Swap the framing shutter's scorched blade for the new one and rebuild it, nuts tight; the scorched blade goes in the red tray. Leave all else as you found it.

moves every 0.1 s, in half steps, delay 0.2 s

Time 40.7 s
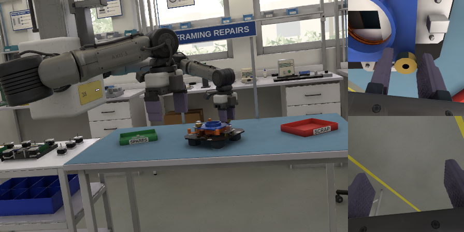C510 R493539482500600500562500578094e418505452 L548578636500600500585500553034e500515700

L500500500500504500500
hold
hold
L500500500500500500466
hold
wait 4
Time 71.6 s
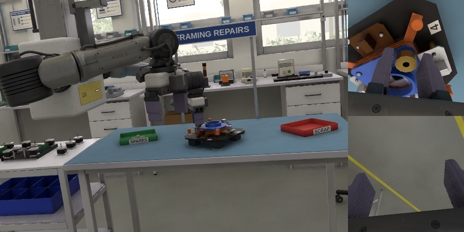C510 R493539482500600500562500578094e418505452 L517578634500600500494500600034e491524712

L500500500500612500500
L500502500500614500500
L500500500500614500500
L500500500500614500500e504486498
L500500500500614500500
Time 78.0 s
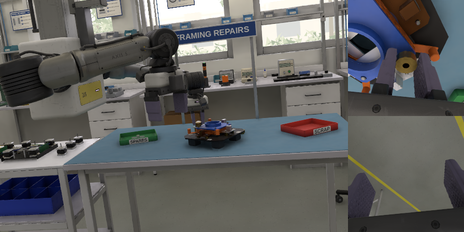C510 R493539482500600500562500578094e418505452 L517578634500600500400500495026e490528712

hold
hold
L500500500500508500500
L500502500500544500500
L500502500500584500500
L500502502500604500500e502486502
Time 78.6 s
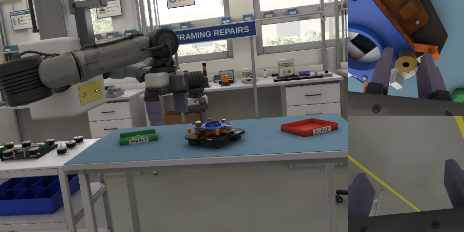C510 R493539482500600500562500578094e418505452 L517577634500600500400500500034e490528712

L500502502500608500500
L500500500500608500500
L500500500500608500500
L500500500500608500500e504486500
L500502500500610500500
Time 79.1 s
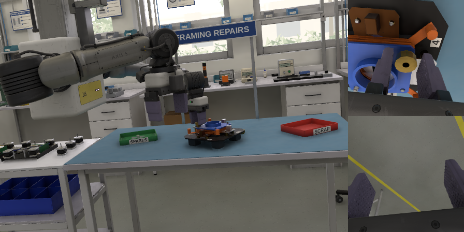C510 R493539482500600500562500578094e418505452 L517578634500600500441500581034e491525712

L500500500500608500500
L500500500500608500500
L500502500500608500500e504486498
L500502500500610500500
L500500500500608500500
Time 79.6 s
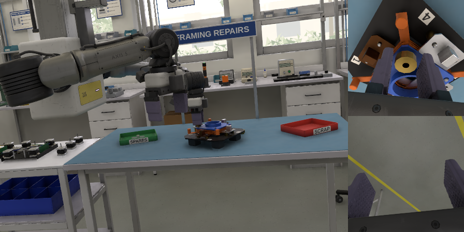C510 R493539482500600500562500578094e418505452 L517578634500600500534500594034e491523712

L500500500500608500500
L500500500500608500500
L500500500500602500500e504486498
L500500500500566500500
hold
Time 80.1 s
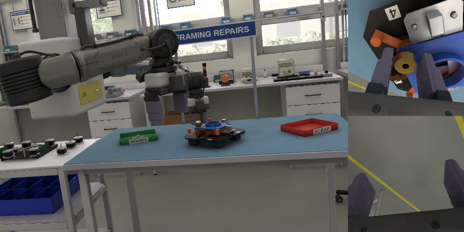C510 R493539482500600500562500578094e418505452 L517578635500600500597500524034e492521711

hold
hold
hold
L498500500500500500466
hold
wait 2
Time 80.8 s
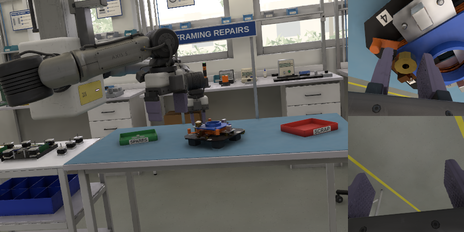C510 R493539482500600500562500578094e418505452 L517578634500600500600500505034e492519711

hold
hold
L500500500500494500500
L500500500500458500500
L500500500500420500500
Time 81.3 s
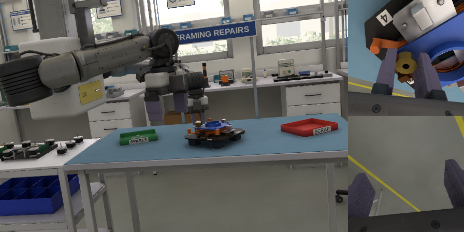C510 R493539482500600500562500578094e418505452 L517578634500600500600500505026e492519711

L500500500500400500500
L500500500500396500500
L500500500500396500500e500504498
L500498500500396500500
L500498500500396500500
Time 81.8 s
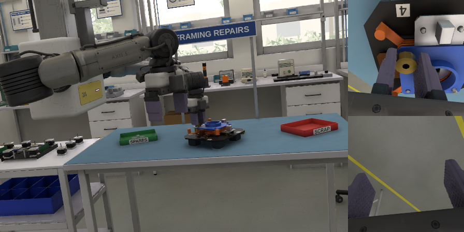C510 R493539482500600500562500578094e418505452 L517578634500600500576500565026e492522712

L500498500500396500500
L500498500500396500500
L500498500500398500500e498506500
L500498500500396500500
L500498500500396500500
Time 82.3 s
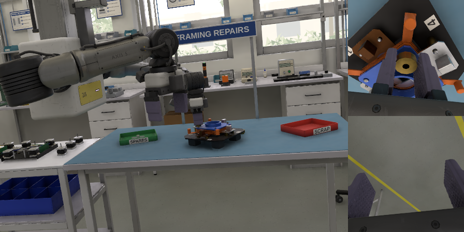C510 R493539482500600500562500578094e418505452 L517578634500600500492500600026e491524712

L500496500500396500500
L500498500500402500500e498506502
L500500500500438500500
L500500500500476500500
hold
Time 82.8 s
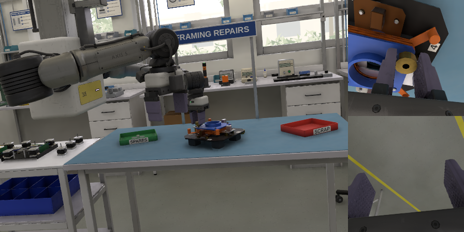C510 R493539482500600500562500578094e418505452 L517578634500600500416500554026e491526712

hold
L500500500500500500510
L500500500500500500508
hold
hold
hold
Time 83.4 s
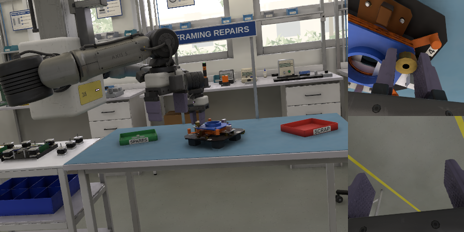C510 R493539482500600500562500578094e418505452 L517578634500600500410500545027e491526712

hold
L500500500500506500500
L500500500500540500500
L500500500500574500500
L500502500500592500500
